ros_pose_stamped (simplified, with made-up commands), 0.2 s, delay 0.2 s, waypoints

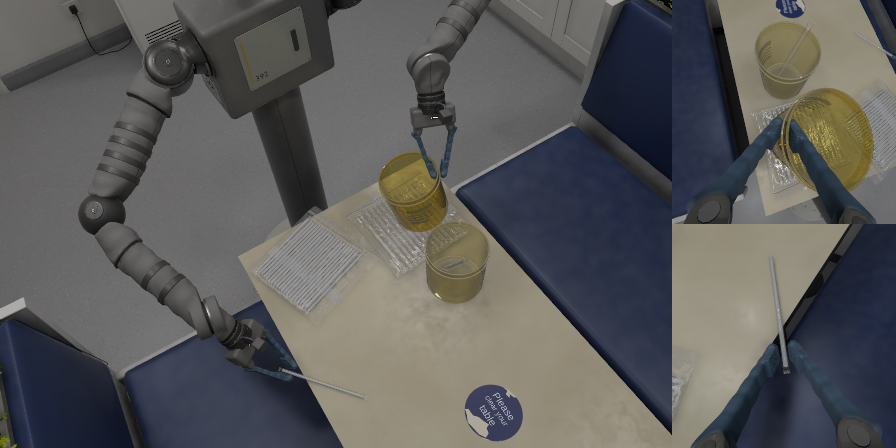R 635 -364 760, 48 36 -80, 60 -80 0, 14. L 504 181 961, 48 -25 -84, -46 -89 0, 4. Camera 1215 -394 2092, -53 21 -82, 53 84 -13
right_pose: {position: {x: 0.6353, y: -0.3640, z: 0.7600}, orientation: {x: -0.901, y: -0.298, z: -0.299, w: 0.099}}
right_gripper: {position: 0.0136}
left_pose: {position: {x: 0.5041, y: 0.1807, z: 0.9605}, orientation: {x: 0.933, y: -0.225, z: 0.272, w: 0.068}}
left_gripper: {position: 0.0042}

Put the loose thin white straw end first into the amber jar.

right_pose: {position: {x: 0.6356, y: -0.3640, z: 0.7602}, orientation: {x: -0.901, y: -0.299, z: -0.300, w: 0.099}}
right_gripper: {position: 0.0128}
left_pose: {position: {x: 0.5040, y: 0.1807, z: 0.9609}, orientation: {x: 0.932, y: -0.225, z: 0.278, w: 0.066}}
left_gripper: {position: 0.0030}
